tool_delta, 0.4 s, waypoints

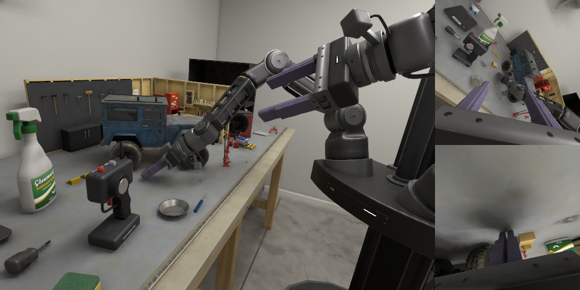R -221 388 793, -77 64 -2, 3 -1 -100, 4. L 105 53 472, -68 44 58, 22 -63 74, 75. Camera 409, 2 31 95, 100 -8 0

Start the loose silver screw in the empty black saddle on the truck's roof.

R496499497501500499501 L500505509500500501500
